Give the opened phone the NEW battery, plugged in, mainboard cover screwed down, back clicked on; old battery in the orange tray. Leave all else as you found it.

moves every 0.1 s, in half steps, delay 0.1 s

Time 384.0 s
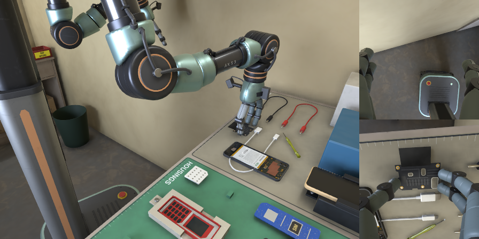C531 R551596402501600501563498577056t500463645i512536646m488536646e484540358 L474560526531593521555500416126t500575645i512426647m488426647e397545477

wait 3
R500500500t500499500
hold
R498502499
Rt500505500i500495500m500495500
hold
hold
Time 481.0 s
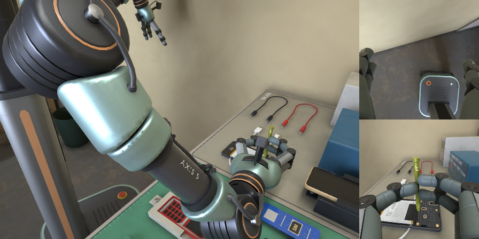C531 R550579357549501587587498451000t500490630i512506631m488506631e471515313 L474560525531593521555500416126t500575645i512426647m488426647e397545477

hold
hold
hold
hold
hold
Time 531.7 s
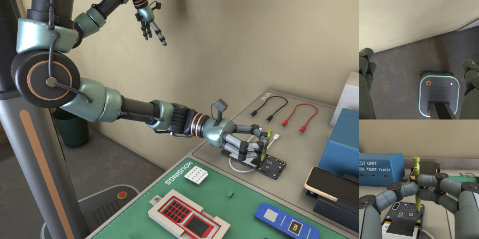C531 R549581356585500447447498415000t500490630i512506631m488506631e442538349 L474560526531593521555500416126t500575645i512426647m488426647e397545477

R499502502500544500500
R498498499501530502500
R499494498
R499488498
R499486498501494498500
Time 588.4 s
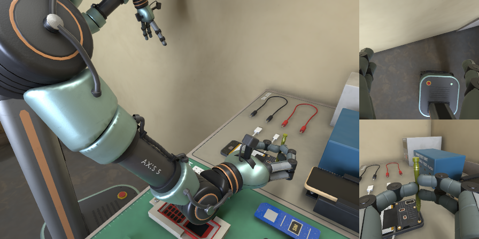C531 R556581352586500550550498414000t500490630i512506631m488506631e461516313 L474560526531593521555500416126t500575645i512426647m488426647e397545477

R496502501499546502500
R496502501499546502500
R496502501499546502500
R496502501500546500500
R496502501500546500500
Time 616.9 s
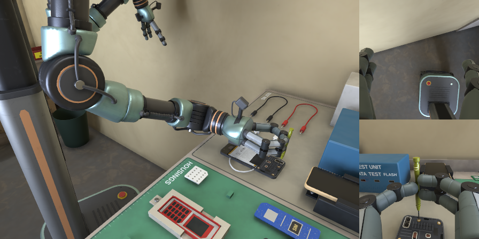C531 R561581357584502445445498416000t500490630i512506631m488506631e452541351 L474560526531593521555500416126t500575645i512426647m488426647e397545477

R499500502500548500500
R498500501500544500500
R498498501502528501500
R498494499
R499490498
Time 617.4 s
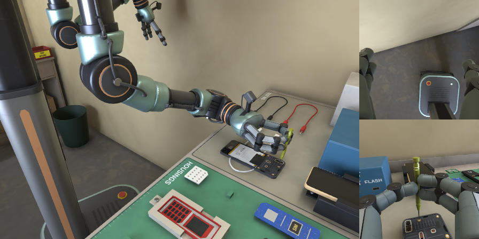C531 R561581357561502421421498439000t500490630i512506631m488506631e463545366 L474560526531593521555500416126t500575645i512426647m488426647e397545477

R499486498500494500500
R499488496500462500500
R500492494498426499500
R496494491499398498500
R498496493501386498500
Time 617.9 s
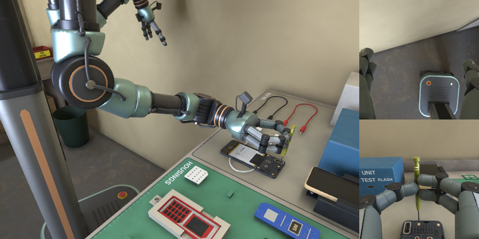C531 R561578357584502446446498416000t500490630i512506631m488506631e454542355 L474560526531593520555500416126t500575645i512426647m488426647e397545477

R497500497500394500500
R500502500499410502500
R502502501499422502500
R502500501500426500500
R501498498500428500500
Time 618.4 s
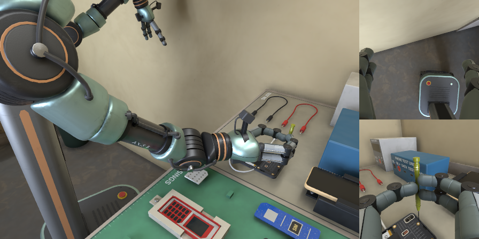C531 R562579358597502525525498403000t500490630i512506631m488506631e454522319 L474560526531593521555500416126t500575645i512426647m488426647e397545477

R501498498500430500500
R500500500500440500500
R498502501501454502500
R498500501501472502500
hold
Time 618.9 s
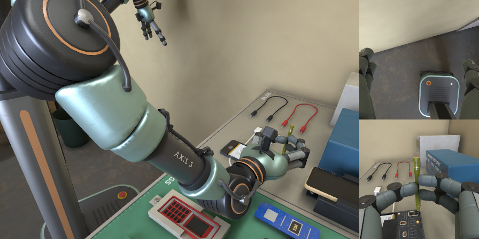C531 R562579359572503569569498428000t500490630i512506631m488506631e469516313 L474560526531593521555500416126t500575645i512426647m488426647e397545477

hold
hold
R498498501
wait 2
R498498501
hold
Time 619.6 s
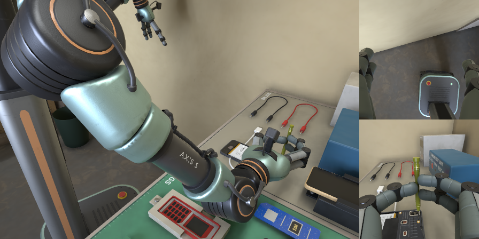C531 R562579359570503571571498430000t500490630i512506631m488506631e470516314 L474560526531593521555500416126t500575645i512426647m488426647e397545477

hold
R499500502501500498500
R499502502
R498504501501500498500
R496504501
R498504499
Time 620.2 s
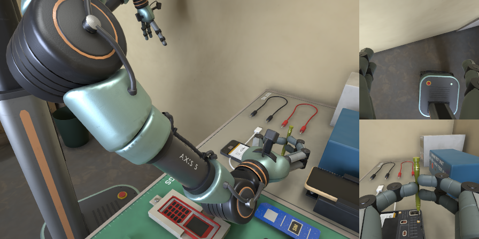C531 R562580359570502571571498430000t500490630i512506631m488506631e470518315 L474560526531593521555500416126t500575645i512426647m488426647e397545477

R498502499
hold
hold
R498502499
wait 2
R498498499m500481483
R498496499
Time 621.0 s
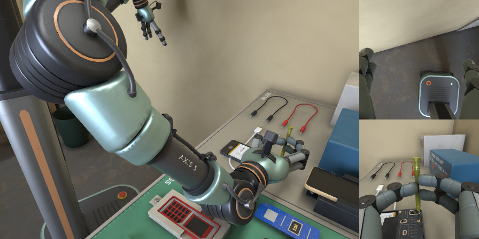C531 R562580359570501571571498430000t500490630i512506631m488506631e470518316 L474560526531593521555500416126t500575645i512426647m488426647e397545477

hold
R498496501
R498500501
R498502501
R498502501
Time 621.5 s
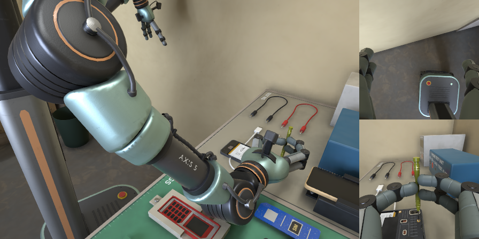C531 R562580359570501571571498430000t500490630i512506631m488506631e470518315 L474560526531593521555500416126t500575645i512426647m488426647e397545477

hold
hold
R498498499
R498496501
hold
hold
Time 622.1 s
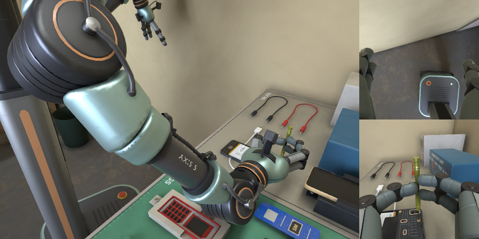C531 R562580359570502571571498430000t500490630i512506631m488506631e470518315 L474560526531593521555500416126t500575645i512426647m488426647e397545477

R498500499
R498502499
R498502501
hold
hold
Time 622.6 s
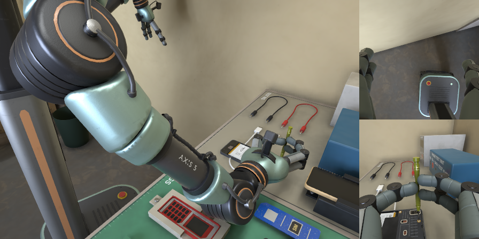C531 R562581359570501571571498430000t500490630i512506631m488506631e470519316 L474560526531593521555500416126t500575645i512426647m488426647e397545477

R496502499500518500500
R494502500500536500500
R492502500500546500500
R494502500500546500500
R496502501500546500500
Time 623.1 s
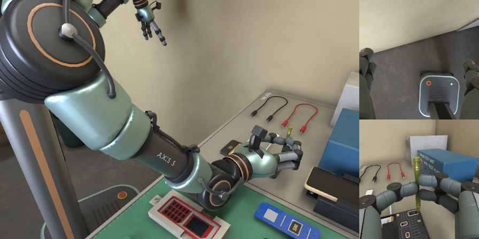C531 R562581359585501552552498415000t500490630i512506631m488506631e464519315 L474560526531593521555500416126t500575645i512426647m488426647e397545477

R496502501500548500500
R496502501499548502500
R495502503499546502500
R495502503499546502500
R498502501500546500500
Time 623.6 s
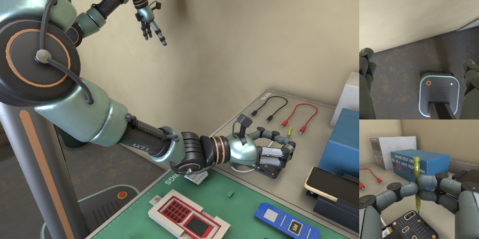C531 R561581358599501514514498401000t500490630i512506631m488506631e453525322 L474560526531593521555500416126t500575645i512426647m488426647e397545477

R498502501500546500500
R497502503499546502500
R497502503499546502500
R497502503500546500500
R498502501500546500500
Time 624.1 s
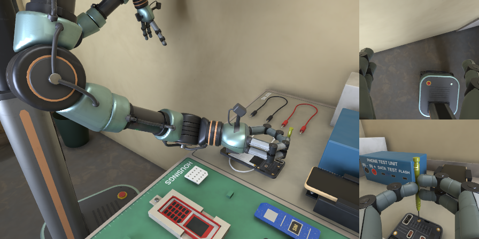C531 R561581358597501474474497403000t500490630i512506631m488506631e449535337 L474560526531593521555500416126t500575645i512426647m488426647e397545477

R498502501501546502500
R497502503501546502500
R499500504500544500500
R499498502500530500500
R498494499
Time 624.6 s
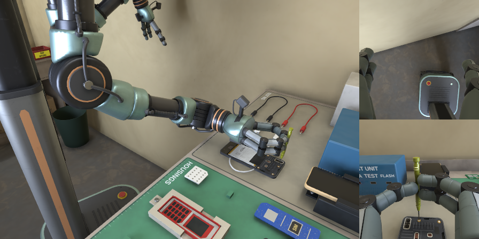C531 R561581358580501439439498420000t500490630i512506631m488506631e454542355 L474560526531593521555500416126t500575645i512426647m488426647e397545477

R497490497
R497486497500494500500
R499488496500462500500
R500492494501428498500
R498496493500412500500
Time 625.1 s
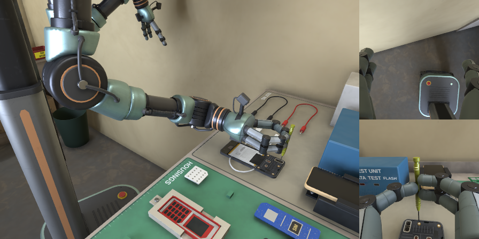C531 R561579358588501452452497412000t500490630i512506631m488506631e452541352 L474560526531593520555500416126t500575645i512426647m488426647e397545477

R499498496500412500500
R501500496500414500500
R501502498500420500500
R501500498500426500500
R501498498500430500500
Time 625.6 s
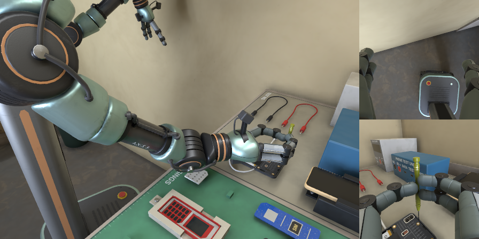C531 R562579358597501524524497403000t500490630i512506631m488506631e454523320 L474560526531593521555500416126t500575645i512426647m488426647e397545477

R502496499500428500500
R502498501502430501500
R501500502502430501500
R499502502499440502500
R497502503499454502500
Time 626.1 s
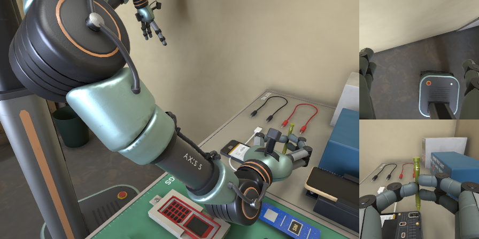C531 R562579359564501577577497436000t500490630i512506631m488506631e471517315 L474560526531593521555500416126t500575645i512426647m488426647e397545477

R495500503500474500500
R495498503500490500500
R496498501
hold
hold
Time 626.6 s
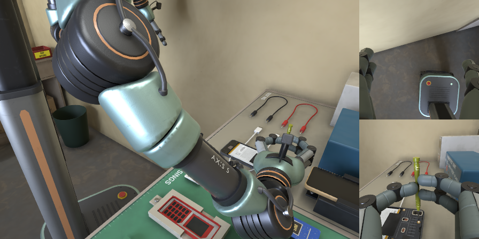C531 R561579359551501586586498449000t500490630i512506631m488506631e479520319 L474560526531593521555500416126t500575645i512426647m488426647e397545477

R498500501
R498502501
R498502501
R498502501
R498504501
R498504501
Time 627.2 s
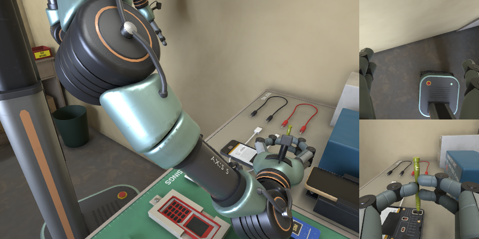C531 R561580360551501586586498449000t500490630i512506631m488506631e479521320 L474560526531593521555500416126t500575645i512426647m488426647e397545477

hold
hold
R496502499500518500500
R494502498500536500500
R492502500500546500500
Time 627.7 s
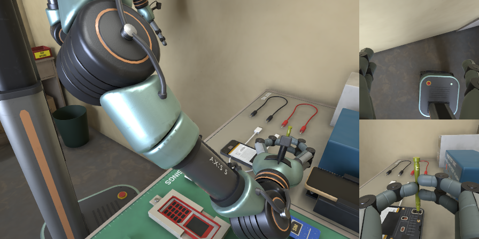C531 R562581360554501584584497446000t500490630i512506631m488506631e477521319 L474560526531593521555500416126t500575645i512426647m488426647e397545477

R492502500500548500500
R494502500499548502500
R496502501499548502500
R496502501499546502500
R496502501500546500500
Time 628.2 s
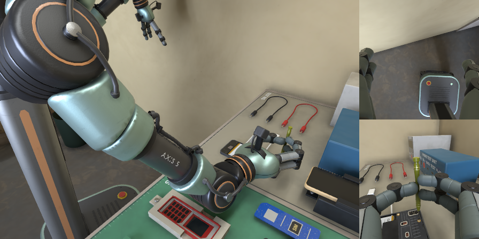C531 R562581359583501555555498417000t500490630i512506631m488506631e464519315 L474560526531593521555500416126t500575645i512426647m488426647e397545477

R496502501500546500500
R496502501500546500500
R496502501499546502500
R496502501499546502500
R495502503499546502500
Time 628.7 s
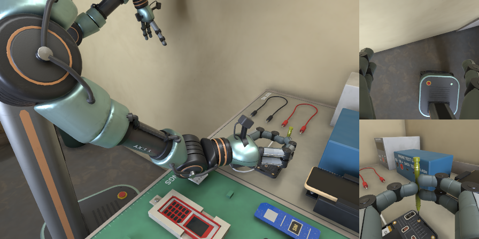C531 R562581359598501519519497402000t500490630i512506631m488506631e454525322 L474560526531593521555500416126t500575645i512426647m488426647e397545477

R497502503500546500500
R498502501500546500500
R498502501500548500500
R498502501499546502500
R497502503501546502500
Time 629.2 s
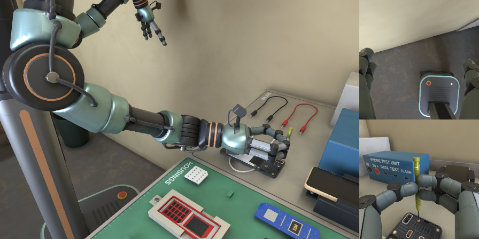C531 R561581358598501478478497402000t500490630i512506631m488506631e449535338 L474560526531593521555500416126t500575645i512426647m488426647e397545477

R498502501502546501500
R498502501500546500500
R497502503499546502500
R499500504501548502500
R499500502502548501500
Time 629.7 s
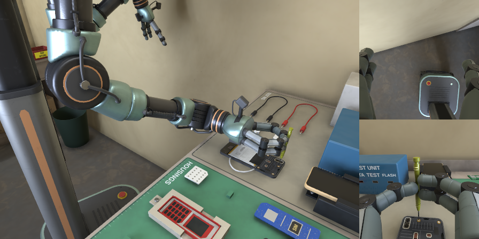C531 R561581358581501441441497419000t500490630i512506631m488506631e454542356 L474560526531593521555500416126t500575645i512426647m488426647e397545477

R499500502500544500500
R498498499500528500500
R499494498
R497490497
R499486498500494500500
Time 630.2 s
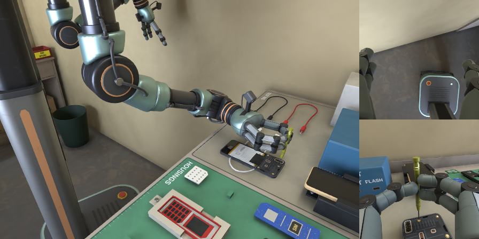C531 R561580358561502420420497439000t500490630i512506631m488506631e464545367 L474560526531593521555500416126t500575645i512426647m488426647e397545477

R499490496500462500500
R500492494501426498500
R496494491501398498500
R498494493499382498500
R497500497500392500500
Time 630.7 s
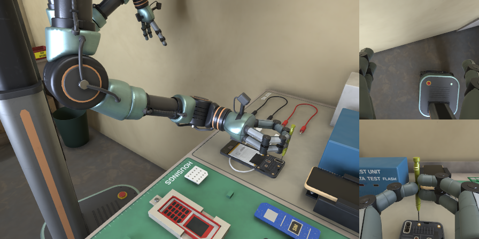C531 R562578357589501453454498411000t500490630i512506631m488506631e451539348 L474560526531593520555500416126t500575645i512426647m488426647e397545477

R498504499499412502500
R502502501499422502500
R502500499500424500500
R502498499500426500500i500482486m500482484
R501498498500432500500
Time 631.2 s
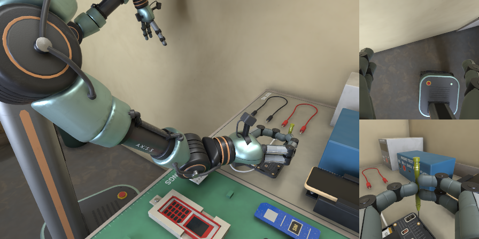C531 R562579359594501533533497406000t500490630i512506631m488506631e457520317 L474560526531593521555500416126t500575645i512426647m488426647e397545477

R500500500500442500500
R498502501499456502500
R497500503499474502500
hold
hold
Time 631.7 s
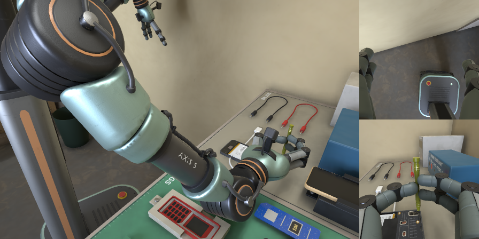C531 R562579359571502571571497430000t500490630i512506631m488506631e470517314 L474560526531593521555500416126t500575645i512426647m488426647e397545477

hold
hold
hold
R498500501
R498502501
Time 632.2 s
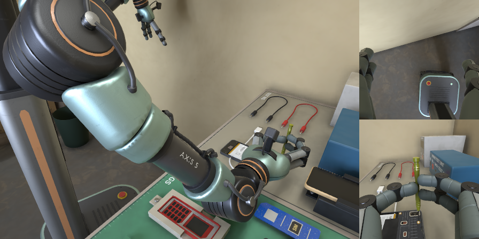C531 R562579359570502571571497430000t500490630i512506631m488506631e470517314 L474560526531593521555500416126t500575645i512426647m488426647e397545477

R498504501
R498504501
R498504501
R498502499
R498502499
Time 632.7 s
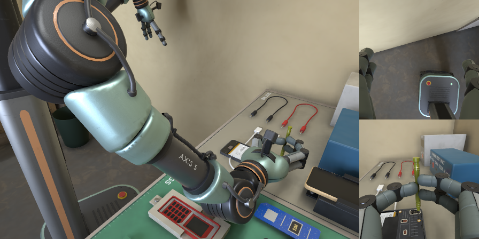C531 R562581360570502571571497430000t500490630i512506631m488506631e470518315 L474560526531593521555500416126t500575645i512426647m488426647e397545477

hold
hold
hold
R496502499500518500500
R494502498500536500500
R494502500500546500500
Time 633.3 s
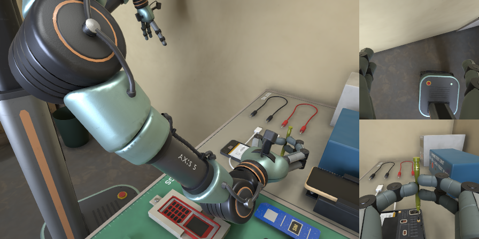C531 R562581360573501568568497427000t500490630i512506631m488506631e469518315 L474560526531593521555500416126t500575645i512426647m488426647e397545477

R494502500500546500500
R496502501499548502500
R496502501499546502500
R496502501499546502500
R496502501500546500500
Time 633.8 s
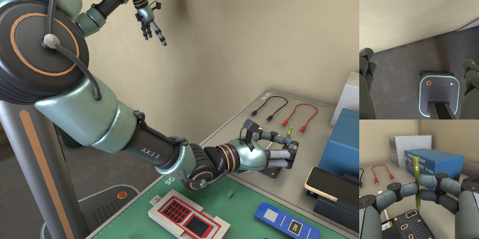C531 R562581359594501534534498406000t500490630i512506631m488506631e457521318 L474560526531593521555500416126t500575645i512426647m488426647e397545477

R496502501500546500500
R496502501500546500500
R497502503499546502500
R497502503499546502500
R498502501499546502500
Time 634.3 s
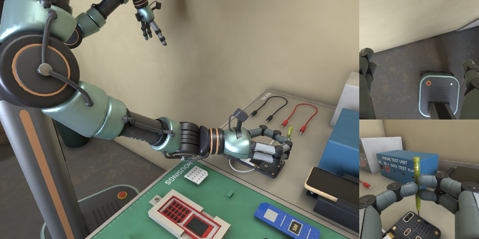C531 R561581358600501494494498400000t500490630i512506631m488506631e449531330 L474560526531593521555500416126t500575645i512426647m488426647e397545477

R498502501500546500500
R497500503500548500500
R497500503502548501500
R499500502501546502500
R499500502499542502500
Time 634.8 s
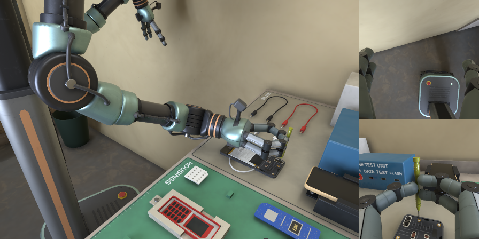C531 R561581358589501454454498411000t500490630i512506631m488506631e450540349 L474560526531593521555500416126t500575645i512426647m488426647e397545477

R498498501500528500500
R498494499
R499490498
R499486498500494500500
R499488496500462500500
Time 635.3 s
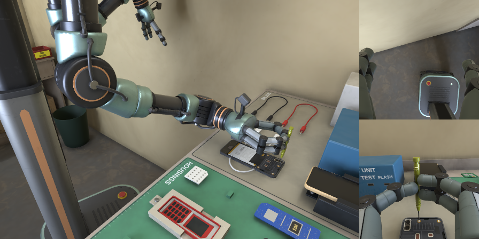C531 R561580358578502437437498422000t500490630i512506631m488506631e455543357 L474560526531593521555500416126t500575645i512426647m488426647e397545477

R500492494501428498500
R498496493500410500500
R497498495500410500500
R499498496500412500500
R501500498500420500500
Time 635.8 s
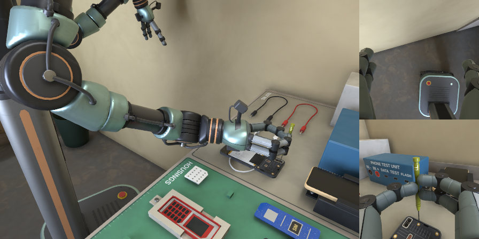C531 R561578358599501489489498401000t500490630i512506631m488506631e449531331 L473560526531593521555500416126t500575645i512426647m488426647e397545477

R502500499500426500500
R502498501500430500500
R502498499500428500500
R500498500502430501500
R499500502502430501500
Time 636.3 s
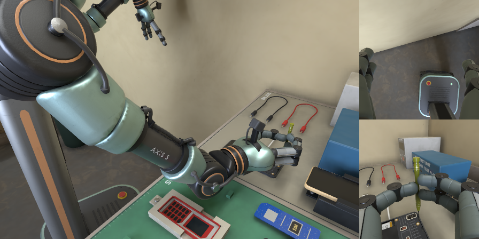C531 R562578359584501554554497416000t500490630i512506631m488506631e464517313 L474560526531593521555500416126t500575645i512426647m488426647e397545477

R499500502499440502500
R499502502499454502500
R497502503499474502500
R495500503500490500500
hold
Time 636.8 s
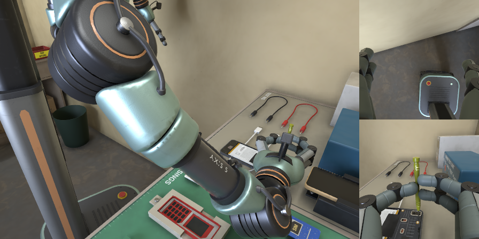C531 R562579360552502586586498448000t500490630i512506631m488506631e478519318 L474560526531593521555500416126t500575645i512426647m488426647e397545477

hold
hold
hold
R498500501
R498502501
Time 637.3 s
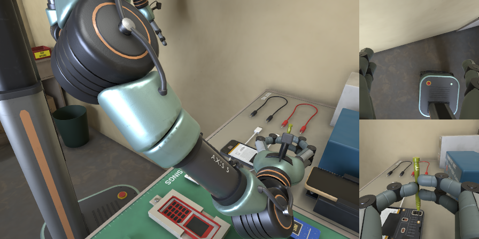C531 R562579360551502586586498449000t500490630i512506631m488506631e479519318 L474560526531593521555500416126t500575645i512426647m488426647e397545477

R498502501
R498502501
R498504501
R498504501
hold
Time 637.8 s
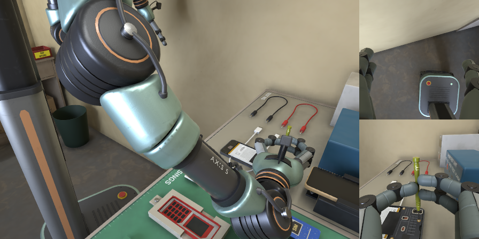C531 R561581360551502586586498449000t500490630i512506631m488506631e479521320 L474560526531593521555500416126t500575645i512426647m488426647e397545477

R498500499
hold
hold
R496500499500518500500
R494502500500536500500
R490502499500546500500
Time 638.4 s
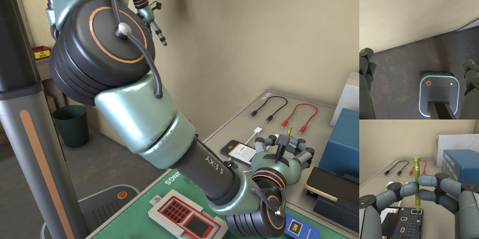C531 R562581360558501582582498442000t500490630i512506631m488506631e477520319 L474560526531593521555500416126t500575645i512426647m488426647e397545477

R492502500500546500500
R494502500499546502500
R496502501499546502500
R496502501499546502500
R496502501500548500500
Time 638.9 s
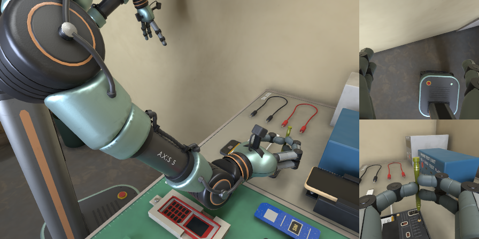C531 R562581359585501552552498415000t500490630i512506631m488506631e464518315 L474560526531593521555500416126t500575645i512426647m488426647e397545477

R496502501500546500500
R496502501499546502500
R498502501499546502500
R498502501500546500500
R496502501500548500500
